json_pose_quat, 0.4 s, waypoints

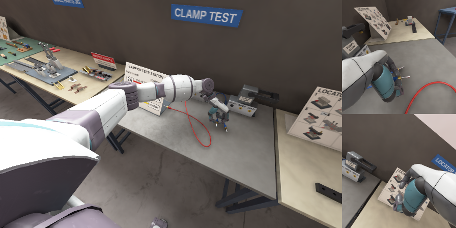R 662 -456 309, 30 0 -96, 96 0 30, 11, tips 24 36 134, 26 81 135, 9 55 93. L 673 -11 41, -36 -11 -93, -30 95 0, 1, tips 24 -41 133, 27 -70 136, 9 -54 82. Base. Head 26 49. Camera 108 35 679, 59 29 -75, 44 -90 0
{"right": {"position": [0.662, -0.456, 0.309], "rotation": [0.104, 0.701, 0.698, 0.107], "gripper": 0.011, "thumb": [0.024, 0.036, 0.134], "index": [0.026, 0.081, 0.135], "middle": [0.009, 0.055, 0.093]}, "left": {"position": [0.673, -0.011, 0.041], "rotation": [0.188, 0.150, -0.970, 0.027], "gripper": 0.001, "thumb": [0.024, -0.041, 0.133], "index": [0.027, -0.070, 0.136], "middle": [0.009, -0.054, 0.082]}, "base": [0.000, 0.000, 0.000], "head": [0.461, 0.847]}

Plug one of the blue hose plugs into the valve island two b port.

{"right": {"rotation": [0.103, 0.702, 0.697, 0.105], "thumb": [0.025, 0.036, 0.133]}, "left": {"position": [0.678, -0.009, 0.045], "rotation": [0.188, 0.165, -0.968, 0.030], "gripper": 0.000, "thumb": [0.026, -0.050, 0.128], "index": [0.028, -0.061, 0.132], "middle": [0.009, -0.055, 0.079]}}
